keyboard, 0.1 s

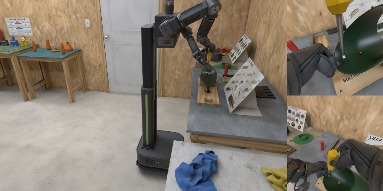R 534 444 1726, 5 85 53, 100 0 -9, 11, tips 12 25 104, 13 60 104, 5 38 52, -9 36 47, -19 36 42. L 542 647 1751, -11 86 -49, -96 3 27, 0, tips 17 -37 68, 16 -32 101, 5 -36 63, -9 -34 55, -19 -32 50. Base. Camera 1595, -1 43 90, 100 3 0

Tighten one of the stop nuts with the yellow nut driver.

R> q1 x11
